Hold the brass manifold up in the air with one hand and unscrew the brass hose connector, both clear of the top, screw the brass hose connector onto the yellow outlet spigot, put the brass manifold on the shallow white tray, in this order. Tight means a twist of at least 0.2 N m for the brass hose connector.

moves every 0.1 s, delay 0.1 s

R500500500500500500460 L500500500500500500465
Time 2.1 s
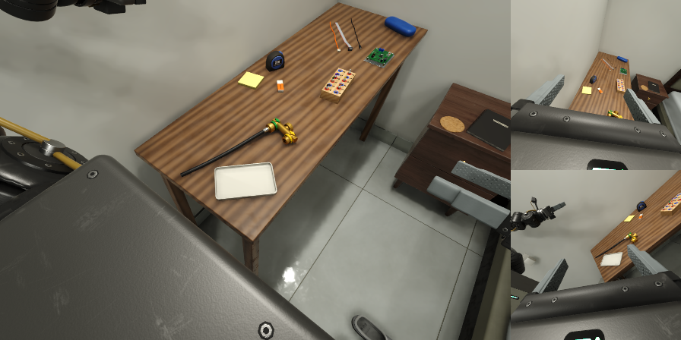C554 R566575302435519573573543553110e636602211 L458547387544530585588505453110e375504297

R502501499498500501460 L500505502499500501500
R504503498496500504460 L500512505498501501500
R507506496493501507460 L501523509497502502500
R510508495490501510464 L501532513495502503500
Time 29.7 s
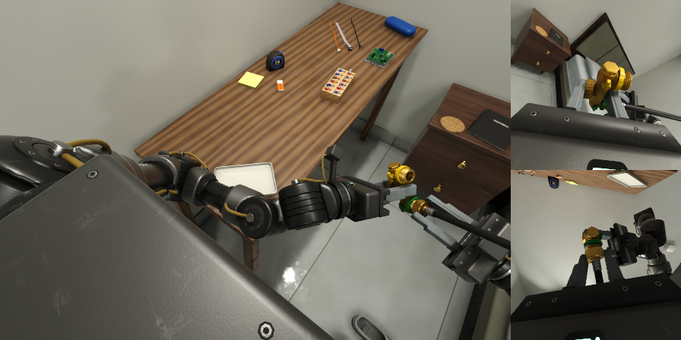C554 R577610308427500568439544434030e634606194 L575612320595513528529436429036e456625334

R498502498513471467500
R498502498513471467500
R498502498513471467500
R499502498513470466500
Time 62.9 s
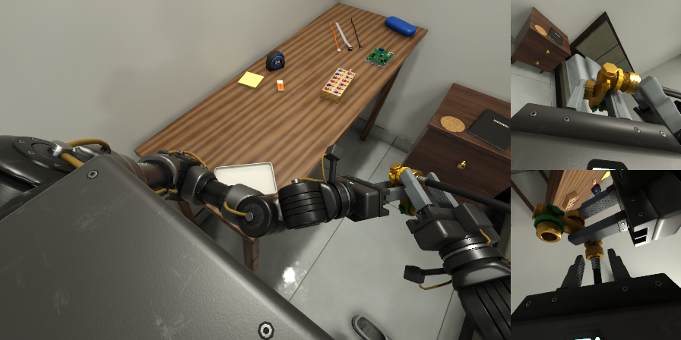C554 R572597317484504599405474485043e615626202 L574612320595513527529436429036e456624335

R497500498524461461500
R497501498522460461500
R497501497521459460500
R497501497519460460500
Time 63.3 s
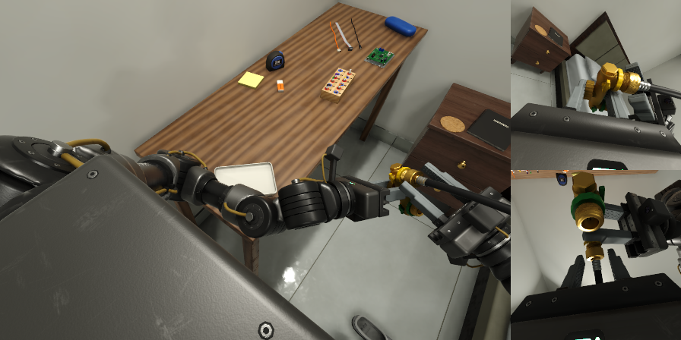C554 R570597316436497577427532440043e631609201 L574612320595513527529436429036e456624334

R497502497518460459500
R498502497517461458500
R499502497517461458500
R500502497517462457500
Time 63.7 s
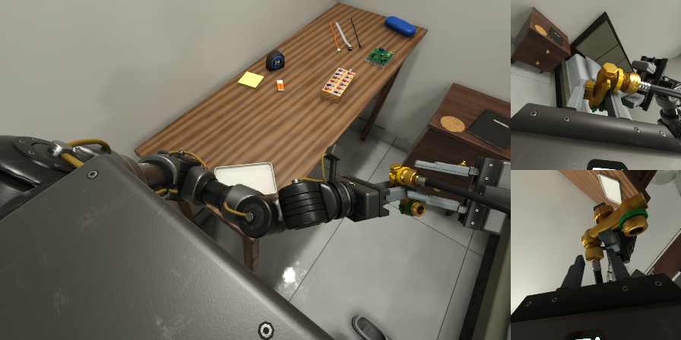C554 R569598315411526537494573432043e641584221 L574612320595513527529436429036e456624334

R500502497517462457500
R502502497517462456500
R502503498517461456500e465411550
R504502499517462456500
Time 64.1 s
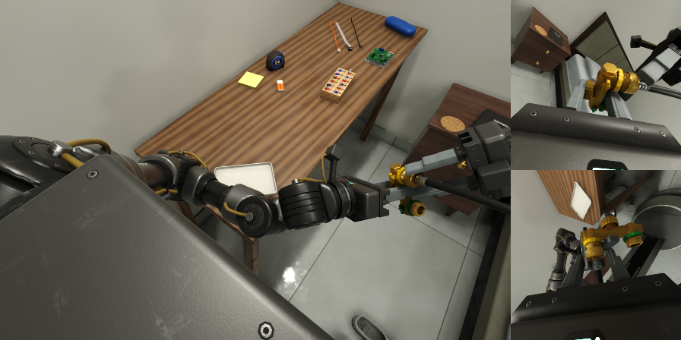C554 R570599314428569505564569466043e637550245 L575612320595513527529436429036e456624334

R504502499518462457500
R504501499517463458500
R504501500514469465500
R503500501510478474460
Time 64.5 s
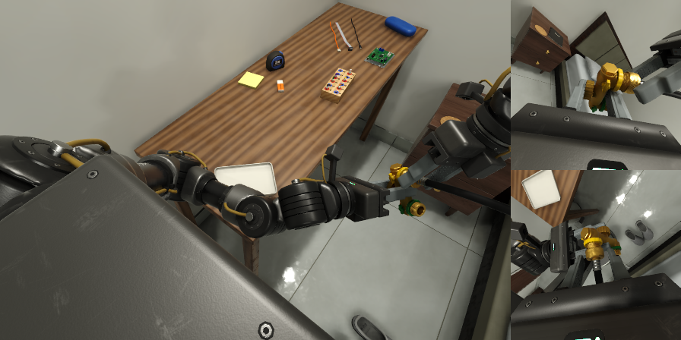C554 R571600314476597501595523521043e620523259 L575612320595513527529436429036e456624334

R502500501505488486460
R502500500501496496460
R501500499499503504500
R499500499497508508500
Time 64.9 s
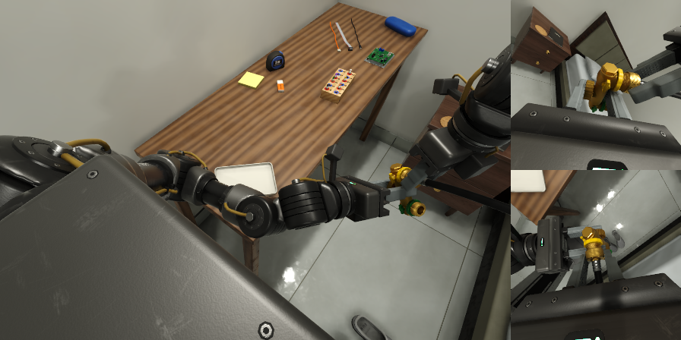C554 R572600314492600505593506535030e612515262 L575612320595514527529436429036e456624334

R497500498494513514500
R496499499492518519500
R496499499489523525500
R497499499487527530500
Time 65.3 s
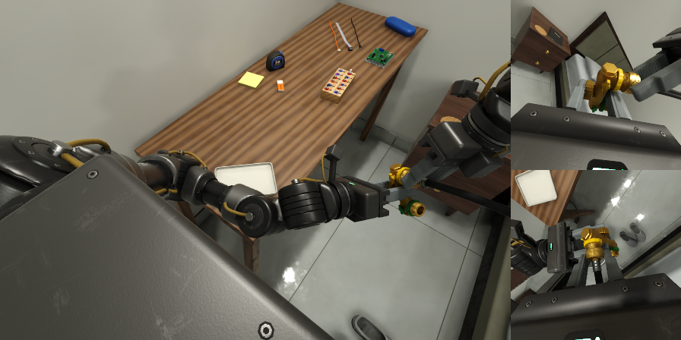C554 R571600314472596500595528515030e619521260 L575612319595513527529436429036e456624334

R497499499486529533500
R497498500486529533500
R497497500486529532500
R497497501486529532500
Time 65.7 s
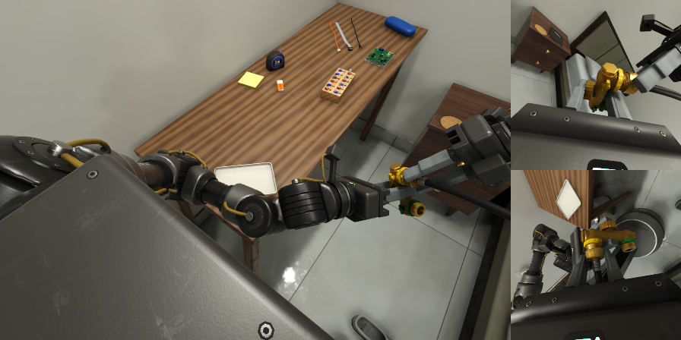C554 R570600314433574503570565472030e631539251 L574612320595513527529436429036e456624335

R497497501486529532500
R498497501486529533500
R499497501486529532500e510567451
R499497501486529532500
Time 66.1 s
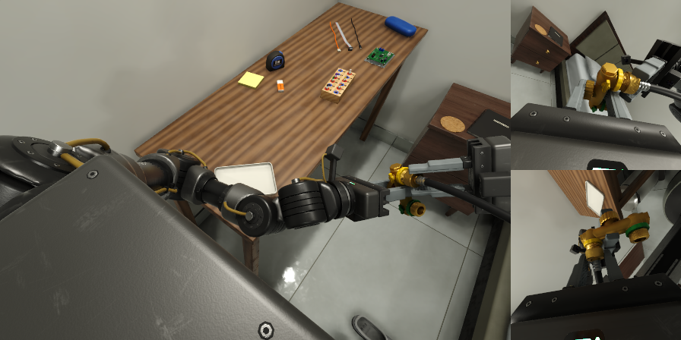C554 R569598315412540524519577439030e641566236 L574612320595514527529436429036e456624335

R499497502486529533500
R500497502486530533500
R501497502486529533500
R502498502486529533500
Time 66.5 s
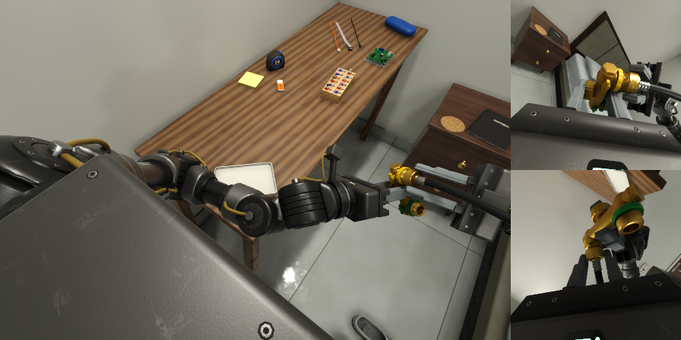C554 R569597315417509556459559430030e640592216 L574612319595513527529436429036e456624335

R502498502486529533500
R502499502486529533500e470543469
R502499502486529533500
R502499501486529533500
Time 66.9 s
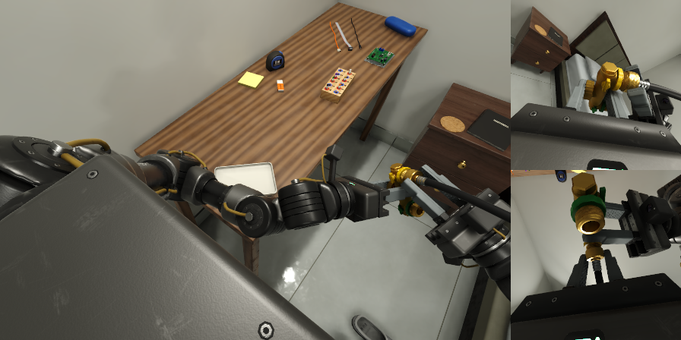C554 R570597317447491584416518449030e630612200 L574612319595513527529436429036e456624335

R503500501486529534500
R503500501487528533500
R502500501488525529500
R502500500490521524500
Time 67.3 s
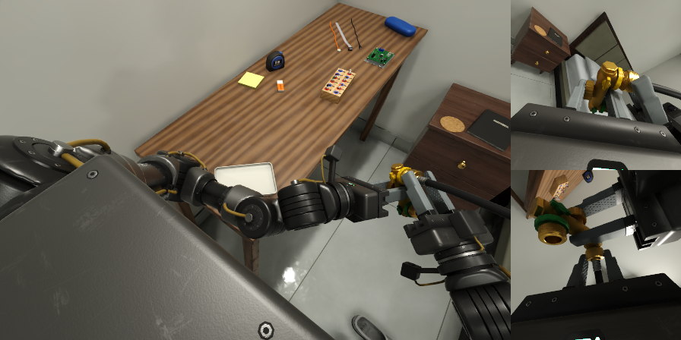C554 R572597317489493599406470487030e610630197 L574612319596513527528436429036e456625334

R501501500492516518500
R501500500495511513500
R500500500497506507500
hold
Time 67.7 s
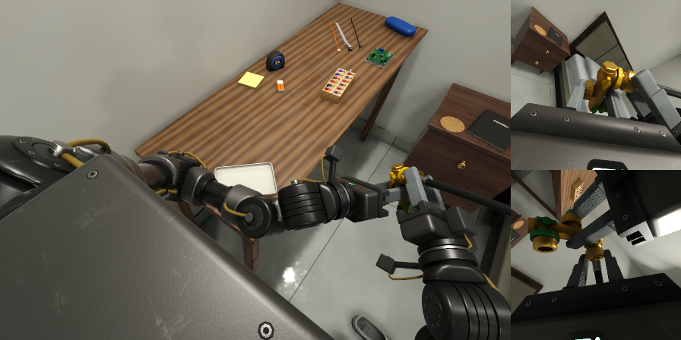C554 R573597317510503599415448510030e585641202 L575612319595513527529436429036e456625334

hold
hold
R499500499
R499500499500499500513
R501500500
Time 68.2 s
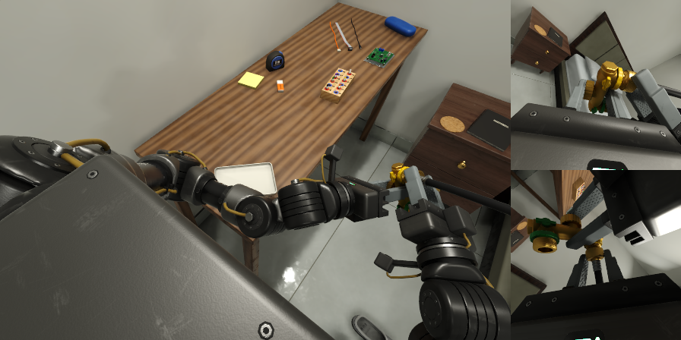C554 R573597317511504599416448511030e582642203 L574612320595513527529436429036e456624334

R502499501502497497500
R500498501504493492500
R499498500506487485500
R498498499509481479500
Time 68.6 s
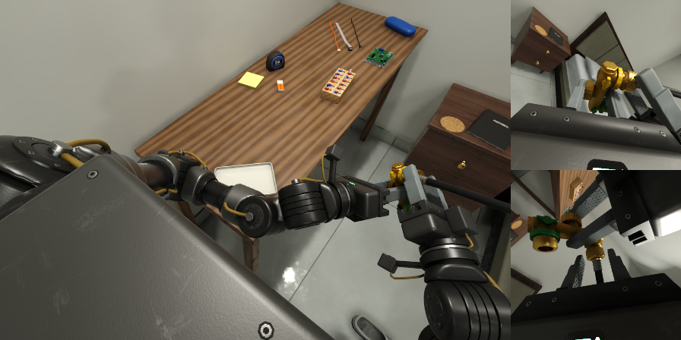C554 R573597318506501600413451506043e589640202 L575612320595513527529436429036e456624334

R497498499512474472500
R496499498515468465500
R496500497516464460500
R496501497517462458500
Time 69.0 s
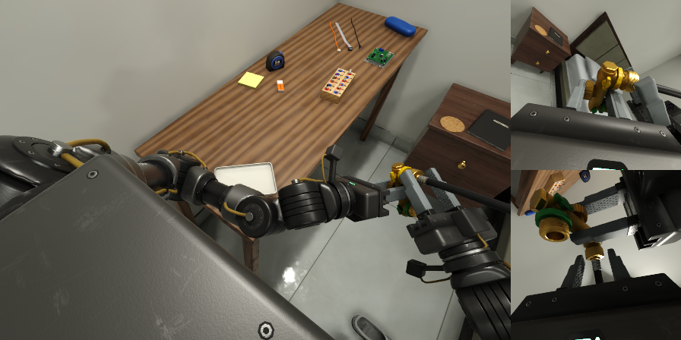C554 R572596318473489596405487471043e617625197 L574612320595513527529436429036e456624335

R496501497517461457500
R497502496517461458500e541435544
R498502496517462458500
R499502496518462457500
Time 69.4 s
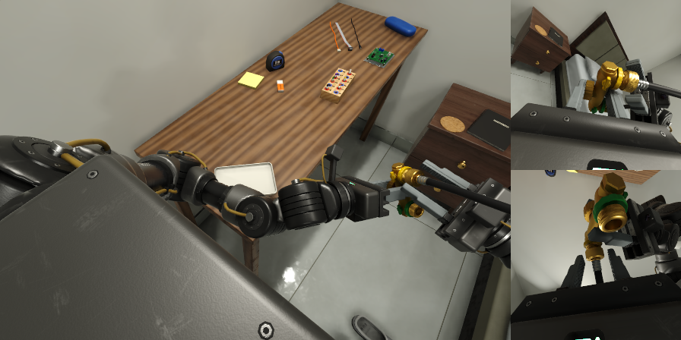C554 R570597316425499567440546434043e636602207 L574612320595513527529436429036e456624334

R498501496518462457500
R498501497518461457500
R499502497517461457500
R501502497517462457500
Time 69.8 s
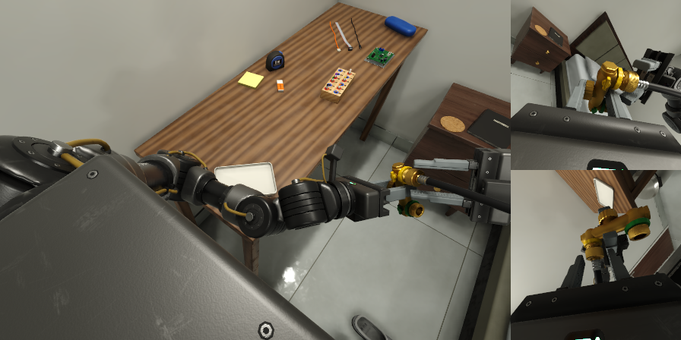C554 R570598315411536527512577437043e642571231 L574612320595513527529436429036e456624334

R502502497518462456500
R503503498518462456500
R504503499518462456500
R504502500517462457500e452432531
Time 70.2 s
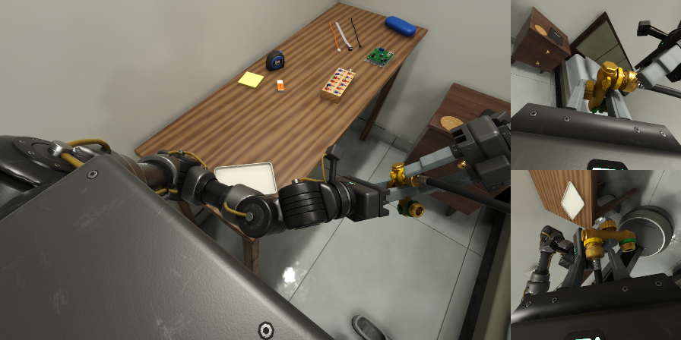C554 R571599314438579502577561480043e631538251 L575612320595513527529436429036e456624334

R503501500515466461500
R503500500513473469500
R502500500508483480460
R502500500503492491460
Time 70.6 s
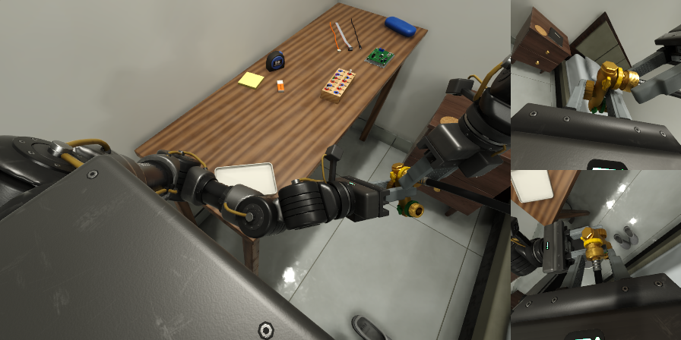C554 R573600314485599503595513529043e615517261 L575612320595513527529436429036e457624334

R500500500500500500460
R499500499498505506500
R497500499496510512500
R497500499493515517465
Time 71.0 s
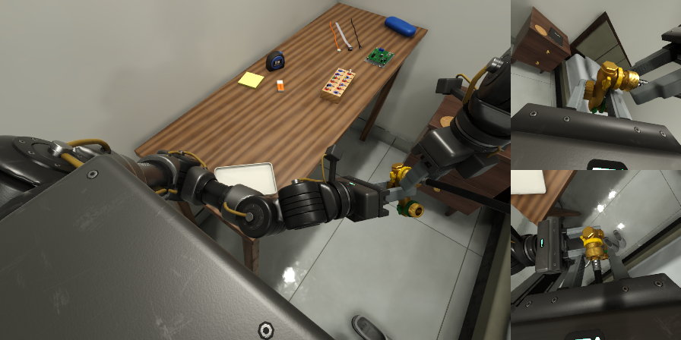C554 R573600314490599504594508533035e613515261 L575612320595513527529436429036e456624334

R496499499490520523500
R496499499488525528500
R496499500487528532500
R496499500486529533500
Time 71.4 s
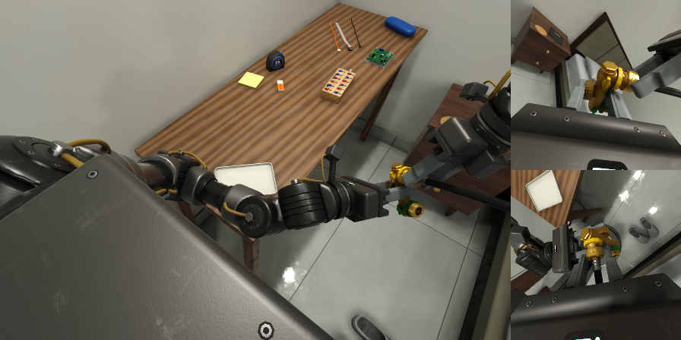C554 R571600314461592499592539505030e623525257 L574612320595513527529436429036e456624334

R496498500486529533500
R496497500486529533500
R497497501486529533500
R497497501486529533500
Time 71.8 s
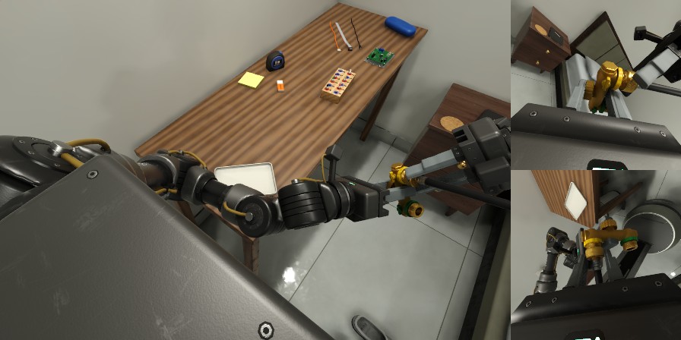C554 R570599314426566506560571462030e636547246 L574612320595513527529436429036e456624334

R498497501486529533500
R498497502486529533500
R499497502486529533500
R500498502486529533500e492563450
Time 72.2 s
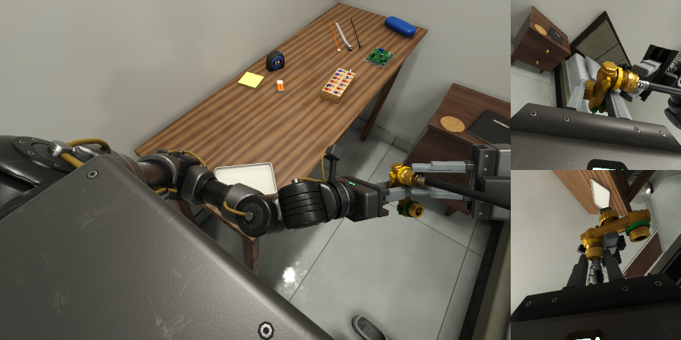C554 R570598315410531531504575434030e642576228 L574612320595513527529436429036e456624335

R500498502486530533500
R501498502486529533500
R501498502486529533500
R502499502485529534500
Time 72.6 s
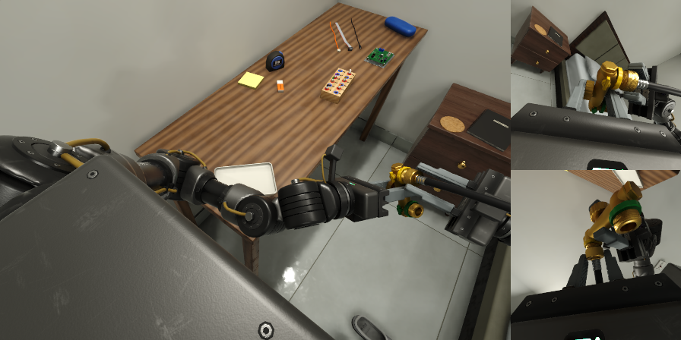C554 R570597316423502563446551433030e637600209 L574612320595513527529436429036e456624335

R502499502485528533500
R502499502486528533500
R502499502486529533500e457543490
R502500501486529534500
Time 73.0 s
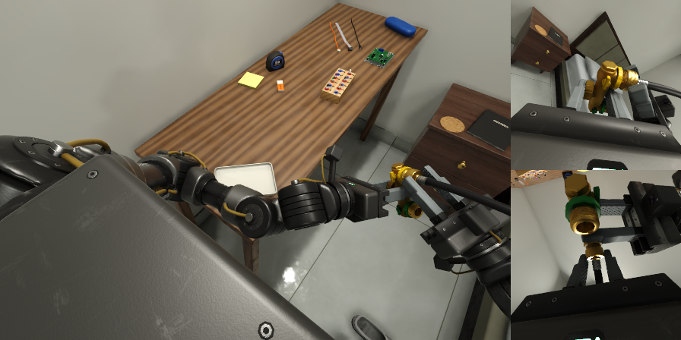C554 R571597317457489590410505457030e624618197 L574612320595513527529436429036e456625334

R502501501487527531500
R502501501489523527500
R501501500491518522500
R501501500494513516500
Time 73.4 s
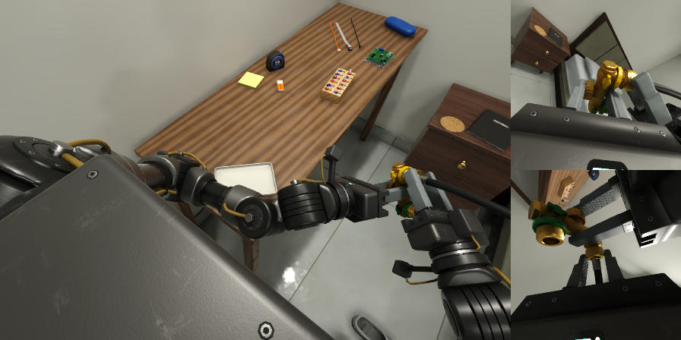C554 R573597317497497600408461496030e600635199 L574612320595513527529436429036e456625334

R500500500496508510500
R500500500498504505500
hold
hold
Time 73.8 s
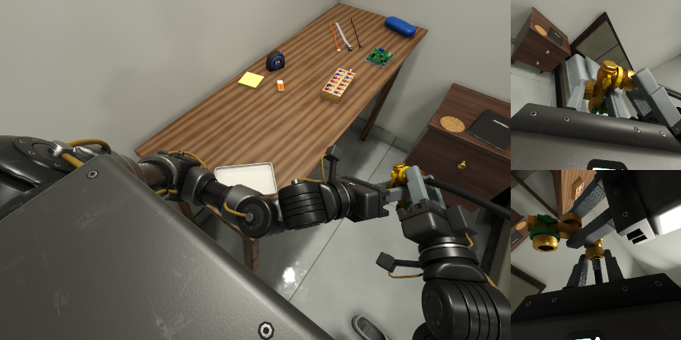C554 R574597317511504599416447511030e583642203 L575612320595513527529436429036e456625334

R500500500500499499513
R501499501501498498500
R501499501502495494500
R500498500504491490500
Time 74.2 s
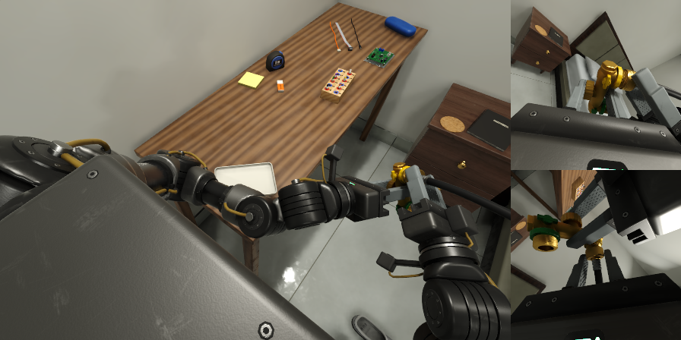C554 R574597318510503599415448510038e585641203 L575612320595513527529436429036e456624334

R498498499508484482500
R497497499511477475500
R496498498514470467500
R496499497515465462500
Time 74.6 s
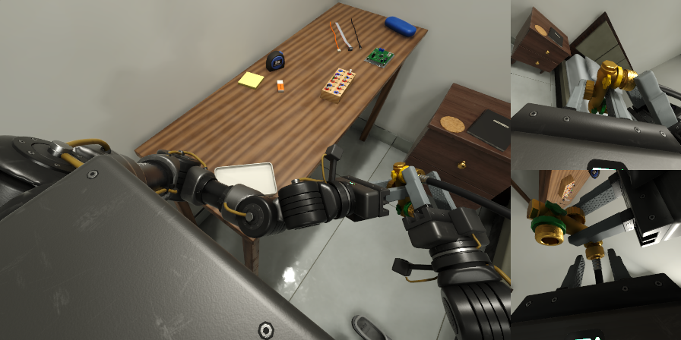C554 R573597318490493599406469488043e607632198 L575612320595513527529436429036e456624334

R496501497516462459500
R496501497517462458500
R496502496517462458500e542439537
R497501496518462458500e536433548
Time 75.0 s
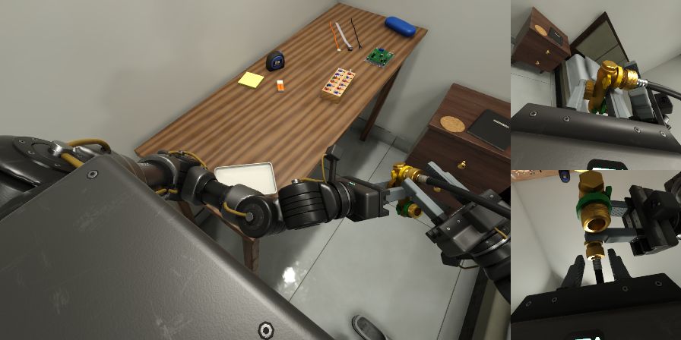C554 R571597317440492580421525444043e630610201 L574612320595513527529436429036e456624334

R498501496518462458500
R498502496517461458500
R499502497517461457500
R499502497518462457500
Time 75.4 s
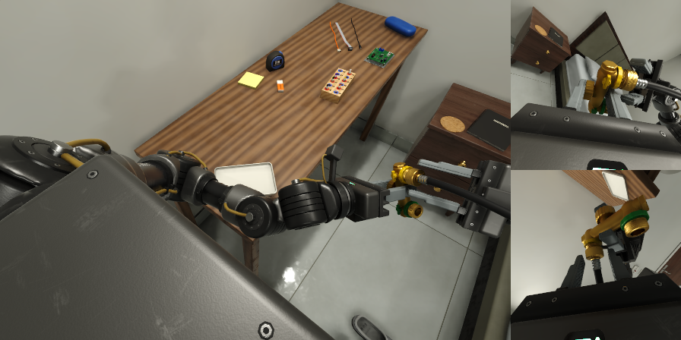C554 R571598316411520542483570431043e641584221 L574612320595513527529436429036e456624334

R500502497518462456500
R501502497518461456500
R502502498517462457500
R503503498518462457500
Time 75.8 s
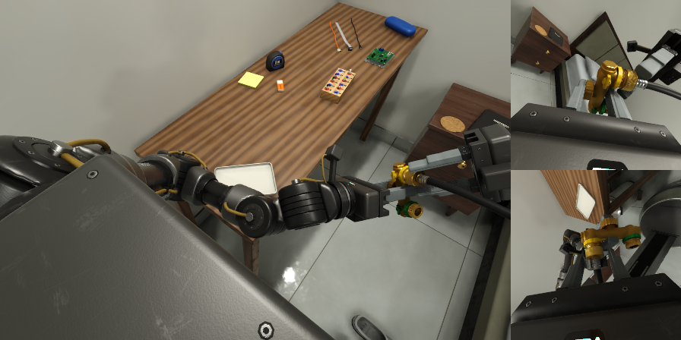C554 R571599314423564508556573461043e637549245 L575612320595513527529436429036e456624334

R503503499518462457500
R504503501517463458500
R503502502514470465500e458453520
R502501502511478474460
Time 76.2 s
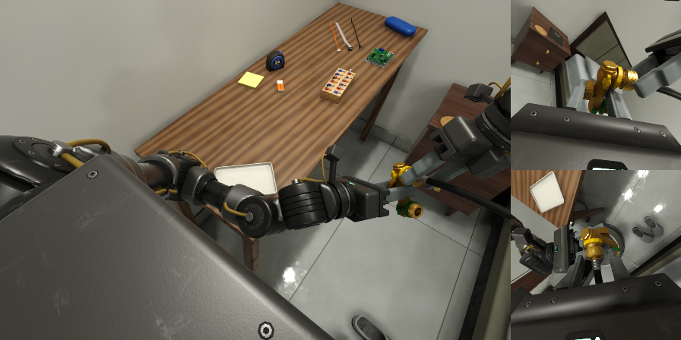C554 R573600314470595500594530515043e620522259 L575612320595513527529436429036e456624334

R501500501506488486460
R500500500502496496460
R500500500498503503500
R498500499496507508460
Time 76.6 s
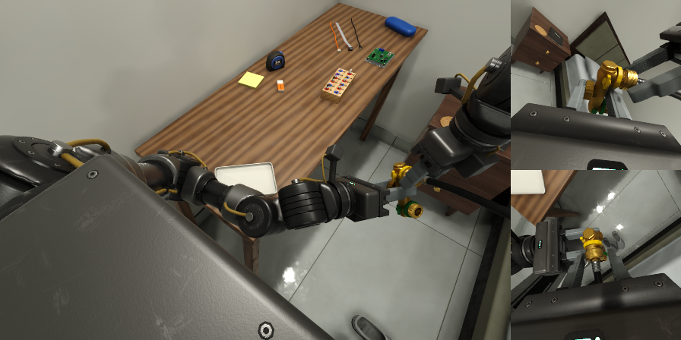C554 R573601315492600506593506536041e612514262 L575612320595513527529436429036e456624334

R497500499494513514500
R496500499492518520500
R496499499489523526500
R497499499487527530500
